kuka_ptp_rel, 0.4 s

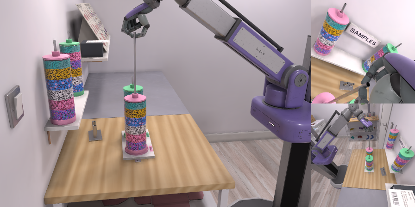R joints -5 124 172 -15 -90 21, 697 19 476, -1 0 -100, 93 -36 -1, 0, tips 18 38 104, 20 56 103, 7 33 70, -8 29 64, -17 31 57. Torso joints 593. Base. Camera 778 1098 611, -14 -93 -34, -99 15 0

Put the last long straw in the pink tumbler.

PTP_REL {A1 0.21, A2 -6.29, A3 -35.0, A4 0.41, A5 5.48, A6 1.50}
